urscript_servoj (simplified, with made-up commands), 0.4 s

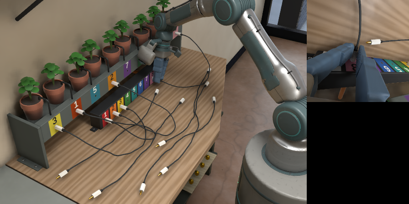R joints 23 46 77 17 64 -31, 631 -184 33, 0 28 -96, 0 96 28, 11. Torso joints 60. Base. Camera -8 1009 886, 39 -71 -58, -87 -49 1
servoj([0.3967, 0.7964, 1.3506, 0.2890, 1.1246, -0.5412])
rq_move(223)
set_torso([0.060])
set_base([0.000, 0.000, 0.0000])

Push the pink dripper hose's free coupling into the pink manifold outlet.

servoj([0.3936, 0.8053, 1.3287, 0.2718, 1.1609, -0.4921])
rq_move(181)
set_base([0.001, 0.000, 0.0005])
